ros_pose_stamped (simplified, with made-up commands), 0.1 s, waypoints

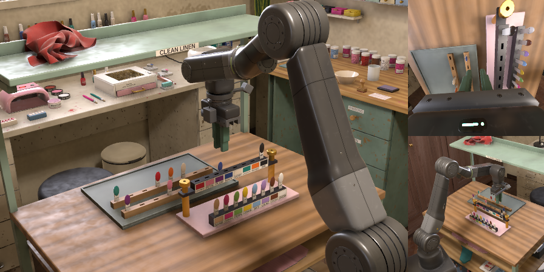R 612 74 138, -1 -1 -100, -96 -29 1, 19. Base. Camera -573 523 706, 87 -29 -39, -33 -94 -3
pose: {position: {x: 0.6122, y: 0.0743, z: 0.1378}, orientation: {x: 0.802, y: -0.597, z: -0.001, w: 0.004}}
gripper: {position: 0.0193}
base: {forward: 0.0000, left: 0.0000, turn_left: 0.000}

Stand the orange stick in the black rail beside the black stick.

pose: {position: {x: 0.6467, y: 0.1547, z: 0.0966}, orientation: {x: 0.803, y: -0.597, z: 0.002, w: -0.002}}
base: {forward: 0.0004, left: 0.0006, turn_left: 0.000}
